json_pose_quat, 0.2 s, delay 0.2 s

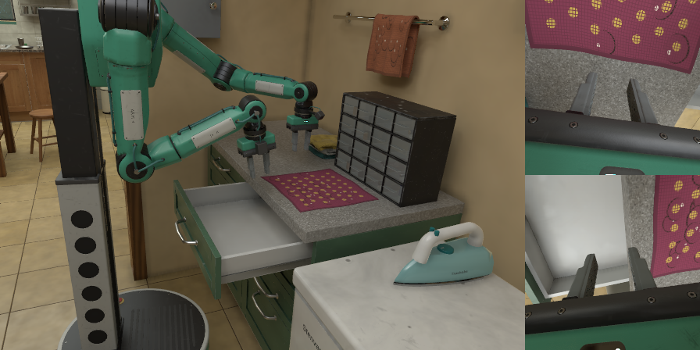R 434 -158 1009, 16 4 -99, 96 22 17, 40. L 640 55 1015, 0 -1 -100, -99 -17 0, 39. Base. Camera 151 -1316 1485, 23 90 -38, 97 -23 5
{"right": {"position": [0.434, -0.158, 1.009], "rotation": [0.052, 0.621, 0.779, 0.067], "gripper": 0.040}, "left": {"position": [0.640, 0.055, 1.015], "rotation": [0.003, 0.765, -0.644, 0.003], "gripper": 0.039}, "base": [0.000, 0.000, 0.000]}

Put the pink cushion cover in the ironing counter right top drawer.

{"right": {"position": [0.525, -0.179, 1.008], "rotation": [0.038, 0.631, 0.774, 0.043]}, "left": {"position": [0.640, 0.056, 1.014]}}
